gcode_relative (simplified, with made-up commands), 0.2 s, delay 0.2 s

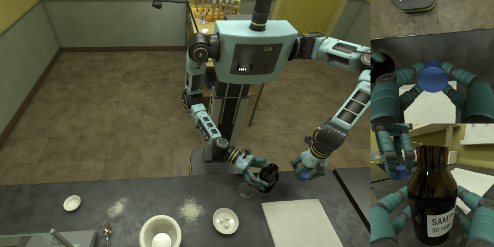R 512 6 58, 67 74 -8, 74 -67 1, 60, tips 19 -37 130, 19 39 131, -19 39 131, -19 -38 131. L 513 140 84, -1 0 -100, 9 100 0, 23, tips 19 20 130, 19 -19 130, -19 -19 130, -19 21 130. Camera 943 -362 826, -70 6 -72, 7 100 2

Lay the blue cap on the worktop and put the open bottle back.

T1 G91 G1 X0.0 Y0.0 Z0.0 A0.0 B0.0 C0.0 S45.8
T2 G91 G1 X-0.2 Y0.1 Z-13.3 A-0.1 B-0.1 C-1.4 S8.1
